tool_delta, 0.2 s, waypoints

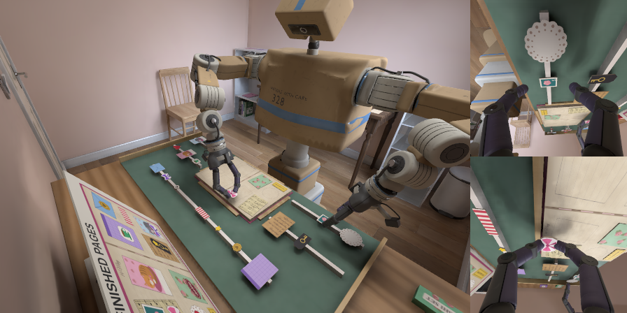R -6 464 540, 29 91 -30, 70 0 71, 15, tips 0 -15 146, 0 16 146. L 290 461 437, -30 90 31, -75 -3 -66, 68, tips 0 43 146, 0 -42 147. Base. Camera 524, 1 52 85, 100 -2 0

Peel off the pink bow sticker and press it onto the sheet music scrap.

R472530514501500505486t500502500i500497499 L541501483500501500501t500500500i500500500 B501500500
